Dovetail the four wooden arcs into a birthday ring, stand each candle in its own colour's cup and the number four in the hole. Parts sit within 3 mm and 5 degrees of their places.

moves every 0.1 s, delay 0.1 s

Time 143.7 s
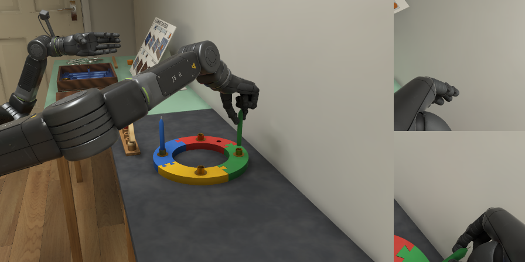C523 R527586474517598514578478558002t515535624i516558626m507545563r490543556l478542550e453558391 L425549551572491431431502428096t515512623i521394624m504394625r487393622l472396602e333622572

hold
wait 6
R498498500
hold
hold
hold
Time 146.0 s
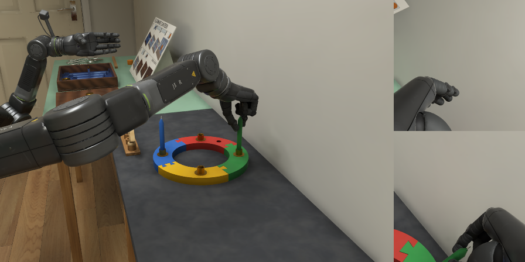C523 R527591474517598514578478558002t515535624i516558625m507545563r490543556l478542550e453560390 L425549551572491431431502428096t515512623i521394624m504394625r487393622l472396602e333622572

R499503500
hold
hold
hold
hold
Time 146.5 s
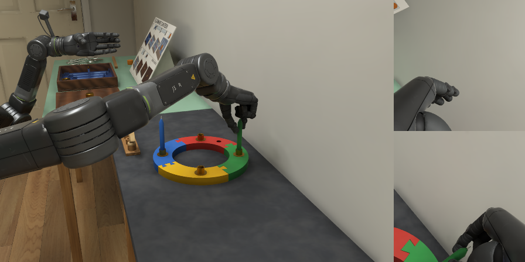C523 R527592474518597514578477558001t515535624i516558626m507545563r490543556l478542550e453560390 L425549551572491431431502428096t515512623i521394624m504394625r487393622l472396602e333622572

Rt502507498i501495498
Rt500502499i500498499
R499499499t500499500i500501500
Rt500498500i500501500
Rt500498500i500502500
Rt500497500i500502500
Rt500497500i499503500
Ri499503500m500500502r500499504l500499503
Rt500499500m500499507
Rm500500505r500498507l501498506
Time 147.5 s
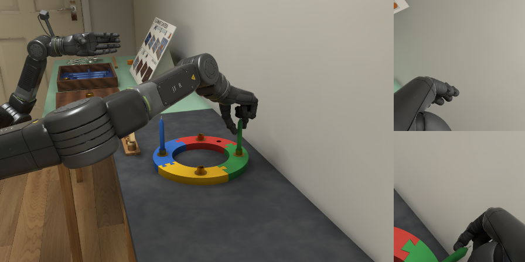C523 R527593474518597514578478558008t515530624i516562625m507545564r490543557l478542551e453560390 L425549551572491431431502428096t515512623i521394624m504394625r487393622l472396602e333622572

Rm500500503l500499503
Rm500499504r500501503
Rm499499505r500500502l500500502
Rm499499504r500500502
Rm500500502
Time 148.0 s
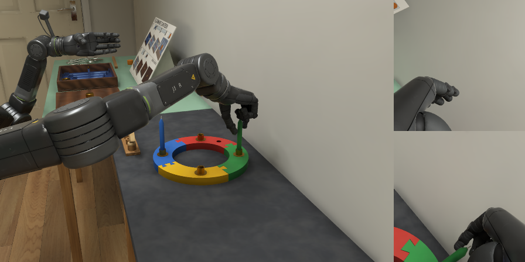C523 R527592474518597514578477558008t515530624i515563625m507543572r490542563l478540556e453560390 L425549551572491431431502428096t515512623i521394624m504394625r487393622l472396602e333622572

Rm500501501l500500502
R499496499t500497500i500503500r500499501
R499492499
R498485500m500500501l501499501
R495477501e498491507
R488474505500498500500e496488505
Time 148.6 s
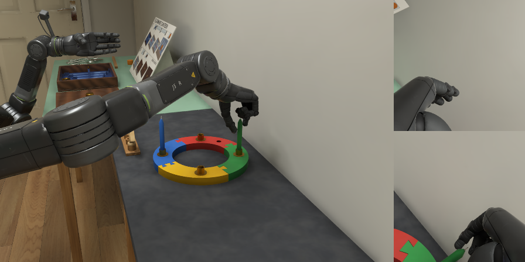C523 R527590474518597514578478558013t515527624i515566625m506544574r490540566l478539559e453560390 L425549551572491431431502428096t515512623i521394624m504394625r487393622l472396602e333622572

R477475510501497499500e495487500
R465484516501495499500e496489498
R454491522501494498500
R447496525501493498500
R444499526502493498500
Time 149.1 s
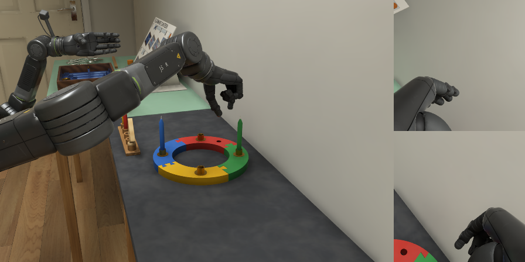C523 R515581481518597516574476562013t515527624i515566625m506544575r490540566l479539560e451554389 L425549551572491431431502428096t515512623i521394624m504394625r487393622l472396602e333621572

R443500527502492499500e496491501
R443500527502492499500
R442500528502492499500
R442500528502492499500
R443500527502492499500e497490515
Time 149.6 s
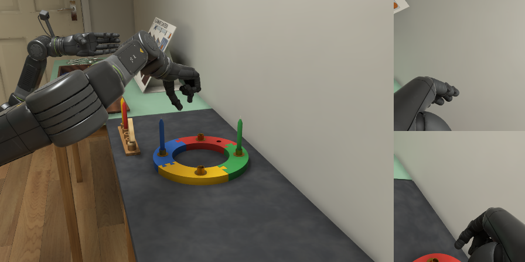C523 R489582494519596521565472570013t515527624i515566625m506544575r490540566l479539560e449550389 L425549551572491431431501428096t515512623i521394624m504394625r487393622l472396602e333622572

R442500527502492499500
R443500527502492498500
R442500527502492498500
R445501526501493498500e495489525
R450500523501494499500e494489526
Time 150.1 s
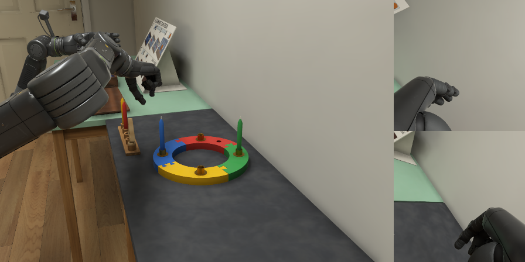C523 R462582508519595526555468577013t515527624i515566625m506544575r490540566l479539560e448545397 L425549551572491431431502428096t515512623i521394624m504394625r487393622l472396602e333622572

R460500518501495499500e495492521
R472499512501496499500e497496515
R485500506501497500500e498498508
Re499499504
R498499500
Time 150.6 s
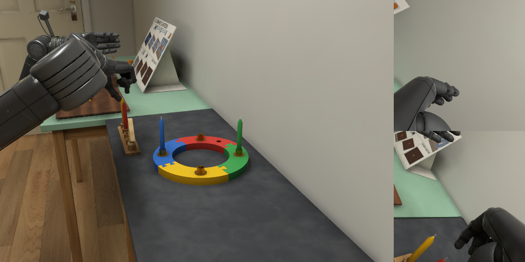C523 R445582517518594529548466581013t515527624i515566625m506544575r490540566l479539560e446541406 L425549551572491431431502428096t515512623i521394624m504394625r487393622l472396602e333622572

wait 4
R500499498
hold
R500499498
R500499498
hold
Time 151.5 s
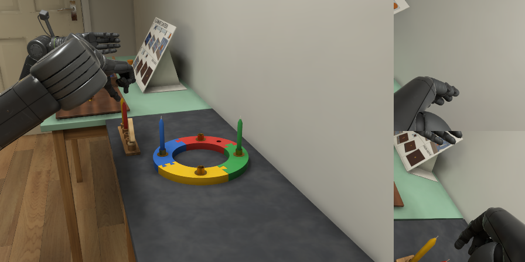C523 R445583517518594529548466581013t515527624i515566625m506544575r490540566l479539560e446541407 L425549551572491431431502428096t515512623i521394624m504394625r487393622l472396602e333622572

hold
R500503499
R500508500499500500500
R501515501
R500518501
R500520500
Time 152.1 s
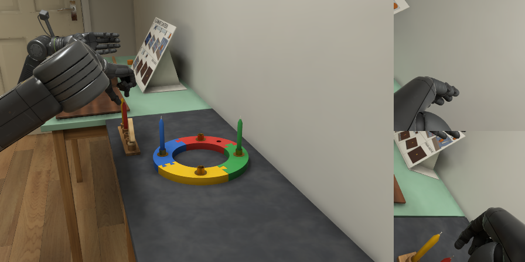C523 R445587518518594528548467581013t515527624i515566625m506544575r490540566l479539560e446543407 L425549551572491431431502428096t515512623i521394624m504394625r487393622l472396602e333622572

R500519499t500503500i499497500
R500516499500501501500t501505499i500496499m500500499l500500499
R500512498t500503500i500498500l500501500
R499506499500500500500t500503499i500497499
Rt501506499i501494499m500500498r500501498l500501498
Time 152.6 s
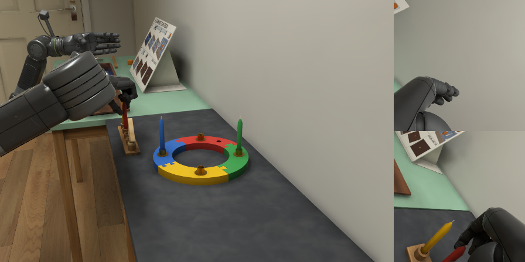C523 R445595518517594528549467581008t515531624i515563625m506544574r490540566l479539559e449547409 L425549551572491431431502428096t515512623i521394624m504394625r487393622l472396602e333622572

Rt500501500i500499500m500500501r499500500l500499500
Rt500503499i500496499m500500499r500500499l500500499
Rt500505499i501495499m500500497r500500497l500500498
Rt500506498i501493498r500500497l501500497
R501498499498500501500i501495499m500500497r500500497l501501497
